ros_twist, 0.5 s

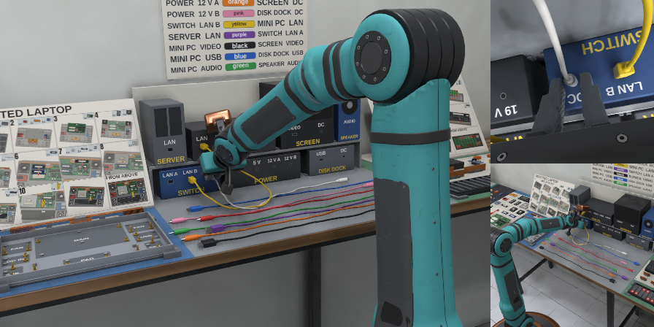R 803 13 58, 83 -4 -55, 5 100 0, 18. Camera -425 499 415, 88 -42 -24, -44 -90 -4

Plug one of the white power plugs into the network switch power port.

twist: {linear: {x: -0.036, y: 0.001, z: -0.007}, angular: {x: 0.00, y: 0.00, z: 0.00}}
gripper: {position: 0.018}
